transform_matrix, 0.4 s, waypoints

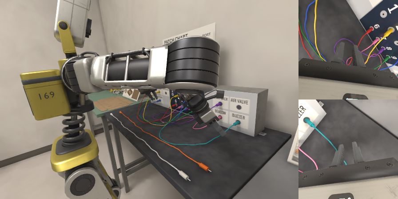R 468 -368 80, 46 -35 -82, -61 -79 -1, 22. L 477 109 139, 51 18 -84, 61 -76 21, 22. Base. Camera -5 -661 371, 48 84 -26, 85 -52 -12
right matrix: 0.643 -0.613 0.460 0.468 -0.504 -0.790 -0.349 -0.368 0.577 -0.007 -0.816 0.080; gripper: 0.022
left matrix: 0.604 0.611 0.512 0.477 0.620 -0.764 0.180 0.109 0.501 0.209 -0.840 0.139; gripper: 0.022
base: 0.000 0.000 0.000

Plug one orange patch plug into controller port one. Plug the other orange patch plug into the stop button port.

right matrix: 0.402 -0.870 0.285 0.403 -0.715 -0.493 -0.496 -0.380 0.572 -0.004 -0.820 0.068
left matrix: 0.356 0.877 0.324 0.403 0.777 -0.470 0.418 0.241 0.519 0.103 -0.849 0.097
